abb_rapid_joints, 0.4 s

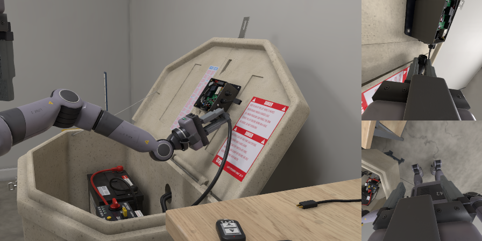R joints 158 -13 -125 50 -11 107 -128, 339 41 1135, 0 0 -100, 0 -100 0, 94. L joints 23 98 -56 70 -49 -54 -107, 393 835 963, 61 68 40, -30 -26 92, 20. Torso joints 202. Camera 738 -268 1211, -38 90 -22, 92 40 1
T_ROB_R: MoveAbsJ [158.0,-13.0,-125.5,49.9,-11.1,106.6,-128.4], vmax, fine, tool0;
T_ROB_R: g_MoveTo 94.0;
T_ROB_L: MoveAbsJ [22.7,97.8,-55.7,70.4,-49.3,-54.2,-107.3], vmax, fine, tool0;
T_ROB_L: g_MoveTo 20.2;
Set_torso [201.6];

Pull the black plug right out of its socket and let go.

T_ROB_R: MoveAbsJ [158.0,-12.9,-125.5,50.0,-11.1,106.5,-128.4], vmax, fine, tool0;
T_ROB_L: MoveAbsJ [21.1,114.0,-58.6,89.3,-21.6,-40.7,-116.0], vmax, fine, tool0;
T_ROB_L: g_MoveTo 0.1;
